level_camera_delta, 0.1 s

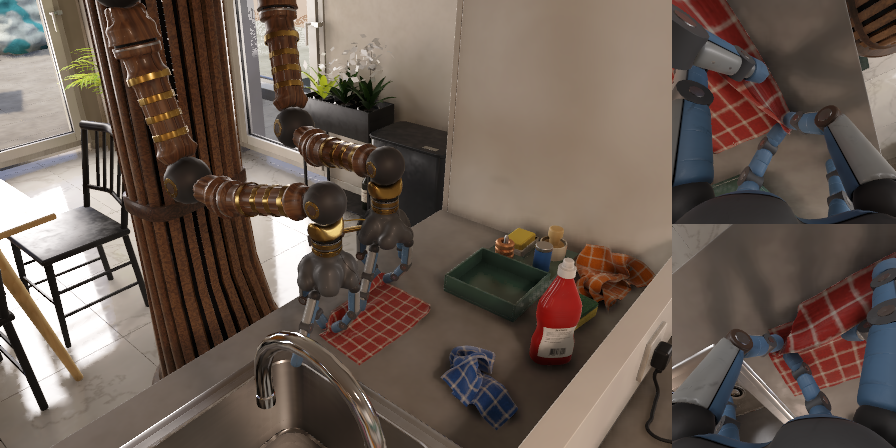R -31 758 951, 0 100 0, 89 0 -46, 8, tips 0 -15 177, 133 0 168, 0 13 176, -137 0 165. L 93 757 1118, 0 100 0, -89 0 46, 0, tips 0 12 176, 126 0 173, 1 -7 173, -115 0 177. Base. Camera 1686, -1 48 88, 100 3 0

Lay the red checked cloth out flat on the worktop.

R497500502500500500517t500493502i512500491m501510503r492500493 L498501503500500500500t500497499i510500493m499501500r486500493 B500500500
